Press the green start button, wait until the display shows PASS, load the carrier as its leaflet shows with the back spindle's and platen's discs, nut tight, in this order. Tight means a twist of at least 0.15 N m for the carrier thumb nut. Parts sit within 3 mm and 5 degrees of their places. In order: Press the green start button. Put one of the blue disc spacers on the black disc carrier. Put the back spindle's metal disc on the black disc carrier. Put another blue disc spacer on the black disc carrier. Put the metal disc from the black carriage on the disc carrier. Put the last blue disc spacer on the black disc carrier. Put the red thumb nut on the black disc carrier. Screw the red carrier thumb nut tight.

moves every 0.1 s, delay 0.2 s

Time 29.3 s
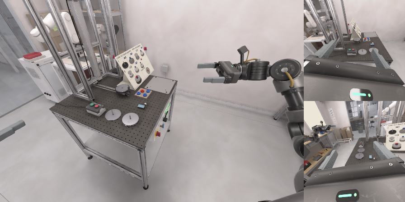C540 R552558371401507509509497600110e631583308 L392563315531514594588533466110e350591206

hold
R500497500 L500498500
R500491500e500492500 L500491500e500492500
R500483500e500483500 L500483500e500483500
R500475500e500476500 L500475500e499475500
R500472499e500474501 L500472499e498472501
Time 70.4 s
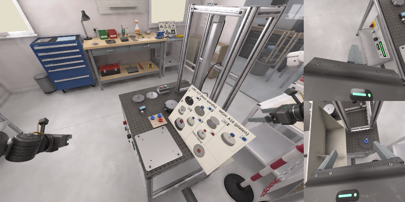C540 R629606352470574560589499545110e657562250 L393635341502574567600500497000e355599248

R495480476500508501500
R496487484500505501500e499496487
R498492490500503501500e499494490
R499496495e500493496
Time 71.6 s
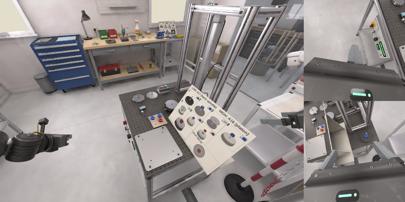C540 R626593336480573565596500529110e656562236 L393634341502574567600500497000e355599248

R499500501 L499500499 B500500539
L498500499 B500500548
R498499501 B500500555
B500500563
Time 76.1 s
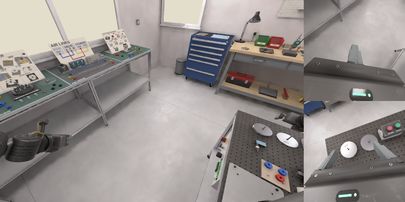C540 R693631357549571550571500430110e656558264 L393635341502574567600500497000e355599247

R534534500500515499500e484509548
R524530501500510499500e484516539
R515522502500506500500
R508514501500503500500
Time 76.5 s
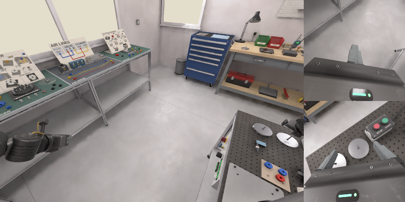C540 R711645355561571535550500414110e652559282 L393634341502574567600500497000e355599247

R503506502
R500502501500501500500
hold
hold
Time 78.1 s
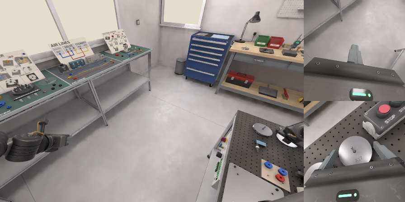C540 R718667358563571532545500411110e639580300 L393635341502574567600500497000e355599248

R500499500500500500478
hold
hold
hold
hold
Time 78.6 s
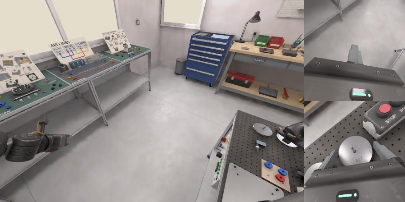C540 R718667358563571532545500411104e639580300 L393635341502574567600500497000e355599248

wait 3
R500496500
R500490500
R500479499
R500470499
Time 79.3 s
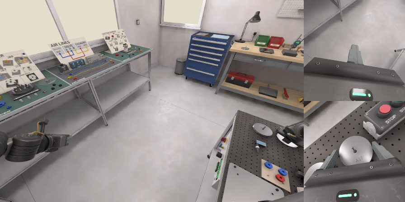C540 R718667358563571532545500411103e639579300 L393635341502574567600500497000e355599247

R500464499
R499460500
R494453499500497500500
R486446497500494500500
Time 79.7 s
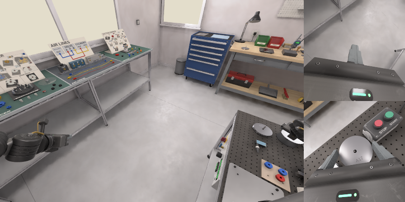C540 R718655358563571532545500411103e644569296 L393635341502574567600500497000e355599247

R472444493500488500500
R459447490501482500500
R450454487501477500500
R445459487500475500500
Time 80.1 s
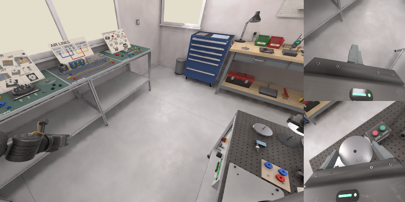C540 R710635356560571538554499416103e653558279 L393635341502574567600500497000e355599247

R443464488500475501500
R443466488500475501500
R443467487500475501500
R442468487500474500500
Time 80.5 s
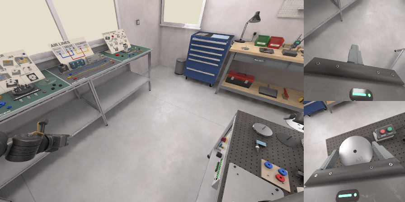C540 R689619351544571555578500437103e657556254 L393634341502574567600500497000e355599247

R441468488500474500500e496498471
R441468488500474500500e497499475
R442468489500475501500e496498483
R442468488499475501500e499497486
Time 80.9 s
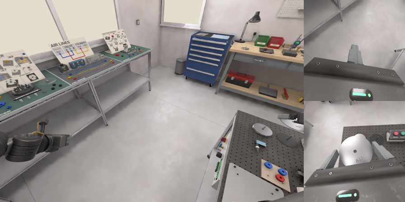C540 R667607346524570567594499467103e657555239 L393635341502574567600500497000e355599248

R442468489499475501500e499496491
R443469489499475501500e500495496
R449473490500478501500e500497499
R455476491500480501500
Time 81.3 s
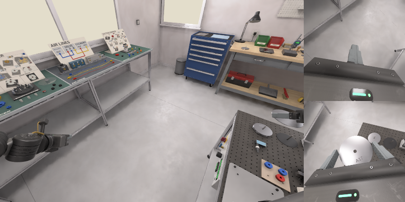C540 R645594341501570571600499499103e656554233 L393635341502574567600500497000e355599247

R464481493500484501500
R471485494499488500500
R480490497499492500500
R487494498499494500500
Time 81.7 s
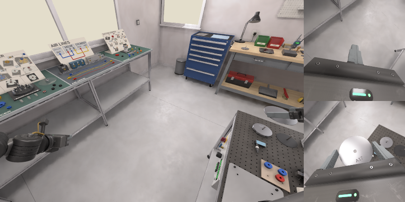C540 R629586338484570569597500523103e656553233 L393635341502574567600500497000e356599247

R494497499500497501500
hold
hold
hold
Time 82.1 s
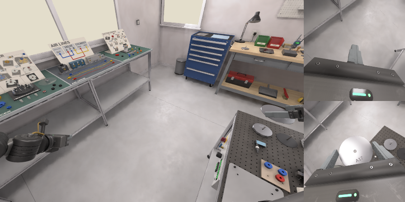C540 R624584337479571568595500530103e656552234 L393635341502574567600500497000e356599247

hold
B500500498
B500500492
B500500481
B500500470
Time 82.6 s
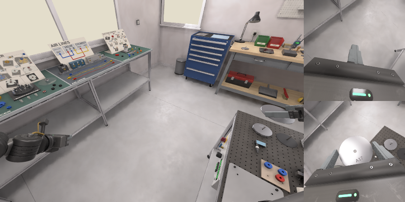C540 R624584337479571568595500530103e656552234 L393635341502574567600500497000e356599247

R501500499 L501500500 B500500460
L502500501 B500500452
B500500443
R501499499 B500500437
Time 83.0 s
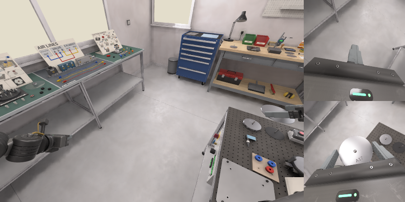C540 R624584337479571568595500530103e656552234 L393635341502574567600500497000e356599247

B500500430
B500500424
R500500499 L501499500 B500500421
R500500499 B500500419
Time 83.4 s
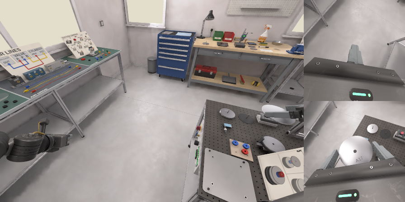C540 R625584337479571568595500530103e656552234 L394635341502574567600500497000e356599247

B500500417
B500500417
B500500418
B500500421
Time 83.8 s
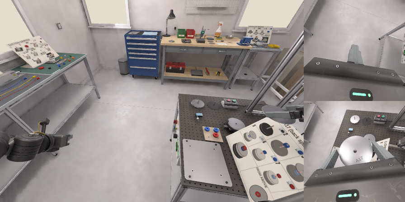C540 R625584336479571568595500530103e656552233 L394635341502574567600500497000e356599248

B500500423
B500500428
B500500434
B500500442
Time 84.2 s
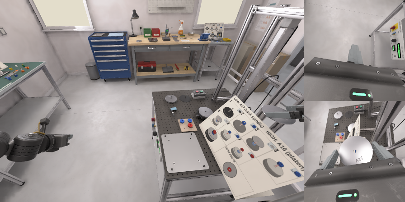C540 R625584336479571568595500530103e656552233 L394635341502574567600500497000e356599248

B500500450
L499500499 B500500459
R499500501 B500500468
R498500501 L498500499 B500500478
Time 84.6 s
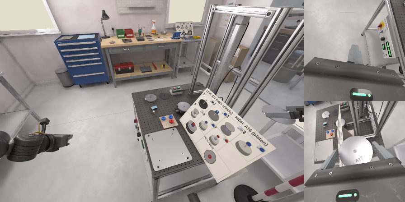C540 R625584337479571568595500530103e656552233 L394635341502574567600500497000e356599248

B500500488
R498499501 L498500499
R499499501
hold
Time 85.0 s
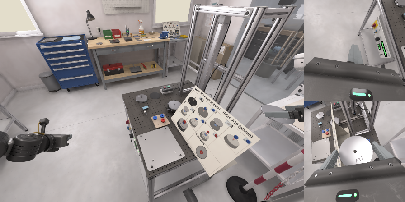C540 R624584337479571568595500530103e656552234 L393635341502574567600500497000e355599247

hold
hold
R501508502500497500500
R502519506500494500500
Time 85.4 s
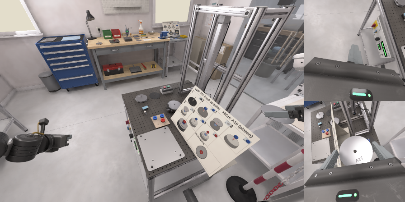C540 R624584337479571568595500530103e656552234 L393635341502574567600500497000e355599247

R504537511500491500500
R507552516500488500500
R509563519500488500500e503509516
R510567520500490500500e503509522
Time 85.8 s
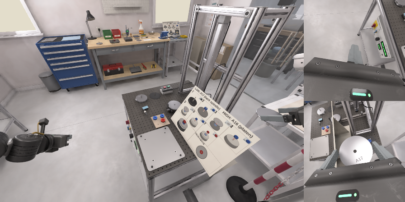C540 R625593340473571565592500538103e656553235 L393635341502574567600500497000e356599247

R509567521501493500500e502510526
R509567519501496500500 L500500500
R509564519
R510562518
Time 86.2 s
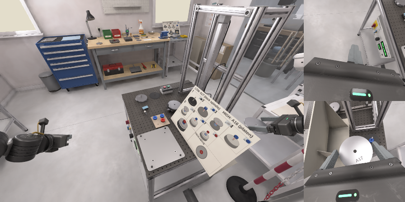C540 R629619348464571561587501550103e657556242 L393635341502574567600500497000e355599247

R508551516500501499500
R506541512500502499500
R503527508 L500500500
R502517505500502500500
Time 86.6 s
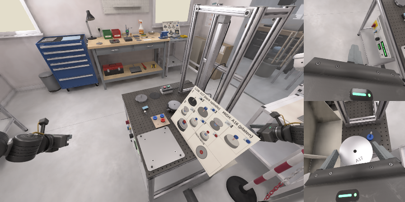C540 R632641355464571561587500550103e657558257 L393635341502574567600500497000e355599247

R500508503 L499500499
hold
hold
hold
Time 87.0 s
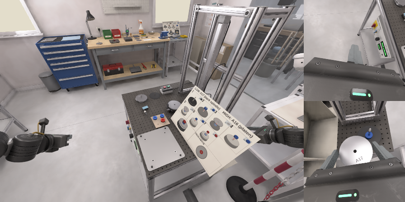C540 R633648357466571562588500548103e656558264 L393635341502574567600500497000e355599247

R502499510
R505500521
R508502535
R510503543 L500500501
R511503549
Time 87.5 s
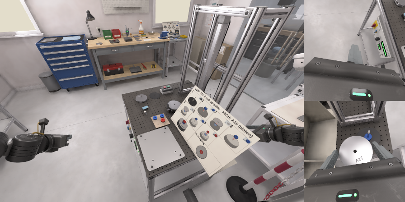C540 R634648361466571562588500548103e656558268 L393635341502574567600500497000e355599247

R511503546 L501500501
R507505530
R504507513501499500500
R501507501501493500500
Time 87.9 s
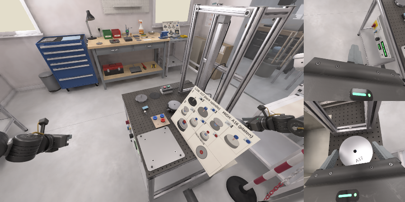C540 R638649378465571561587501549103e651560285 L393635341502574567600500497000e355599247

R499505499501486500500 L499499498
R498503500500484500500e493511513
R499504500499486499500
R500503500500491499500
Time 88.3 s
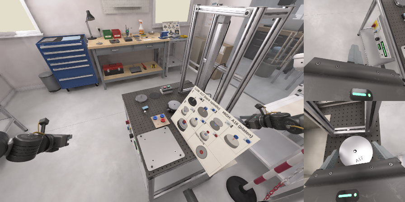C540 R638651381460570559583500556103e648562292 L393635341502574567600500497000e355599248

R500502500501495500500
R500501500501498500500
R500501500500499500500
hold
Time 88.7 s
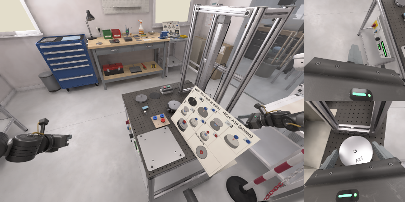C540 R638653381452571552574500567103e646565295 L393635341502574567600500497000e355599247

hold
R500507500
R500514500
R500520500
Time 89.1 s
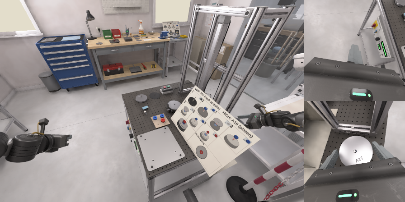C540 R638653381452571552573500568103e645565295 L393635341502574567600500497000e355599247

R500521501
R501515500 L501500501
R501508500500500500514
R500503501 L500500500
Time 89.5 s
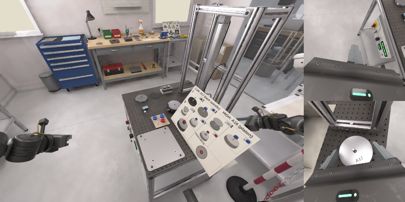C540 R638660381451571552573500568103e643570297 L393635341502574567600500497000e355599247

hold
R500500500
L500500500
hold
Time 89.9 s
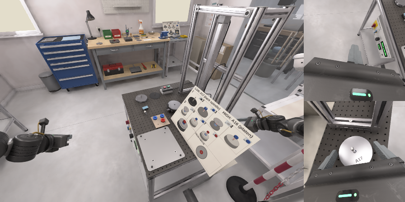C540 R638662381451570552573501568110e642573298 L393635341502574567600500497000e355599247

hold
R501491499
R502480498
R503460498
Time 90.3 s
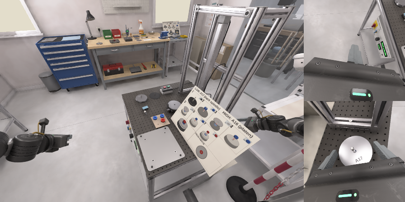C540 R638662381451571552573500568110e642572298 L393635341502574567600500497000e356599247

R502444497500500500460
R497433497500502499460
R489431496499503499460
R479433494499505499460
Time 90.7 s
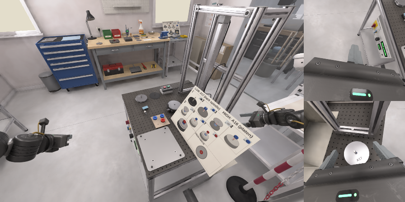C540 R639645380452570552574500568100e647563293 L393635341502574567600500497000e355599247

R472435493498508499461
R466439492497510499500
R462440493497511499500
R458443492498511499500
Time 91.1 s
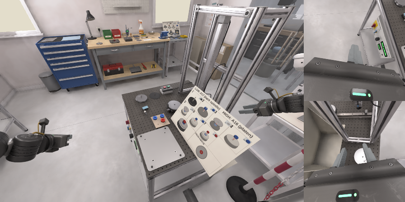C540 R631620378458572555579500561043e653555279 L393635341502574567600500497000e355599247

R455446492498511499500
R449453492498511499500
R444461492497510499500
R437472491498509499500
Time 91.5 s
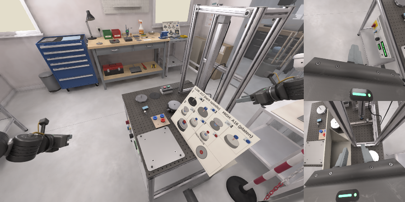C540 R615598375468574559588500548040e654554274 L393635341502574567600500497000e356599247

R432482491498508499500e484475538
R430495493499507500500e479471543
R431505497499506500500e472470550
R432517502499504500500
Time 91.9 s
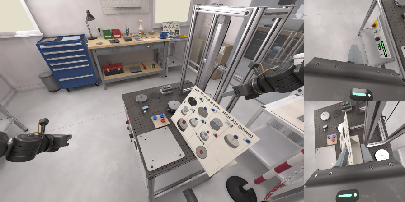C540 R590588371476576561593500537040e650547285 L393635341502574567600500497000e355599247

R433525508499503500500
R439532516
R443537522 L500500500
R449542525500501500500
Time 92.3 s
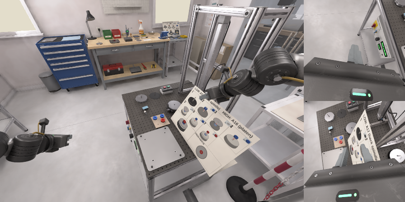C540 R564595373480576561595500531040e637537306 L393635341502574567600500497000e356599247

R452545527500503500500
R454547526500506500500e444519542
R454548525500509501500e440520538
R455548523501511501500
